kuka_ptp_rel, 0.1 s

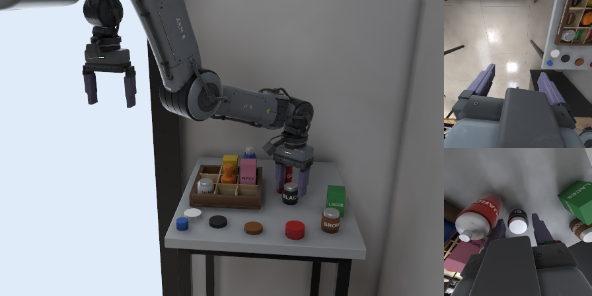R joints 17 4 27 60 16 -77 -16, 465 -452 42, 0 0 -100, -44 -90 0, 58. L joints 111 -8 -130 114 -43 4 -154, 320 -21 288, 0 0 -100, 0 -100 0, 94. Torso joints 653. Base. Camera -601 -572 555, 90 26 -35, 28 -96 0

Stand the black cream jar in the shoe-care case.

R: GRIP(38.2)
